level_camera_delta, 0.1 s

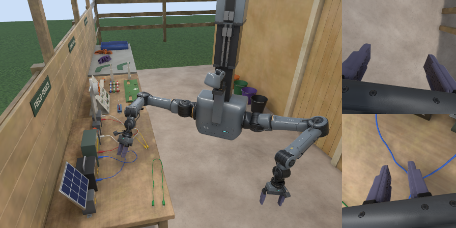R -329 1010 1230, -29 84 -47, -77 8 63, 31. L 556 1104 925, -11 99 -11, -99 -11 2, 94. Base. Camera 1127, 0 50 87, 100 0 0

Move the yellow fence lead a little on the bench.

R512502529501482500500 B500500500
